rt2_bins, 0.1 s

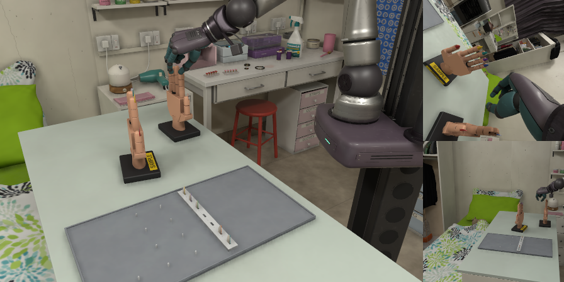R 571 -36 256, 35 -42 -84, 91 37 20, 5, tips 15 32 125, 16 61 125, 6 43 75, -10 40 66, -21 39 59. Base. Camera 503 921 528, -3 -89 -46, -100 3 0

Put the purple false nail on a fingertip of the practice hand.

0 125 147 121 128 129 131 242 128 128 128 128 128 128 128 128 128 128 128 128 128 128 128 128 128 128
